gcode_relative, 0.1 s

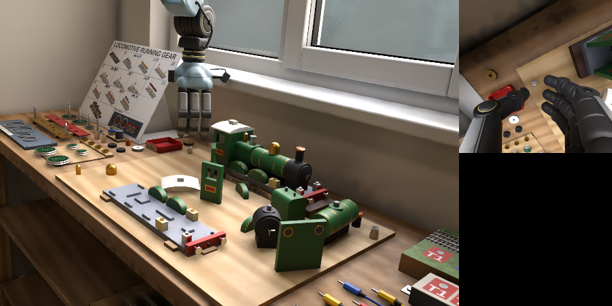R 749 336 88, -1 -4 -100, -28 -96 4, 25, tips 0 -24 176, 30 24 178, 0 24 178, -30 24 178. Camera 260 -745 397, 47 83 -30, 88 -47 7

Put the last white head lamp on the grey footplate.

G91 G1 X0.0 Y0.7 Z-6.2 A0.0 B0.0 C0.0 S25.8
